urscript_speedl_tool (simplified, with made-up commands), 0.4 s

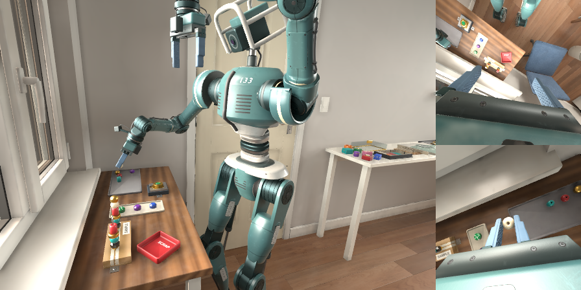R -423 371 993, -50 86 -10, -18 1 98, 25. L -91 -48 716, 0 100 0, 66 0 -75, 110. Base. Camera 1287, 1 26 97, 100 -4 0

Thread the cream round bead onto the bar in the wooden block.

right: speedl(in_tool([-0.022, -0.237, -0.044, 0.02, 0.00, -0.01]), a=5)
right: rq_move(254)
left: speedl(in_tool([0.000, 0.000, 0.000, 0.00, 0.00, 0.00]), a=5)
left: rq_move(0)
set_base([0.000, 0.000, 0.000])
